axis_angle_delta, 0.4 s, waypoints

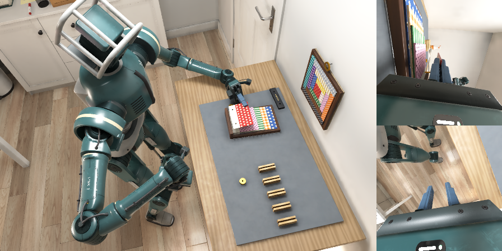R 302 -286 220, -23 18 -96, 97 10 -22, 30. L 506 196 92, 54 -84 5, -16 -4 99, 3. Base. Camera 561 -698 1237, -21 53 -82, 97 21 -11

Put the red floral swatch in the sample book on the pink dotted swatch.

right position: 0.0 0.0 0.0
left position: -0.1 0.0 -1.2; rotation: 0.38 -0.09 0.92 0.1; gripper: 0.0
base: 0.0 0.0 0.0
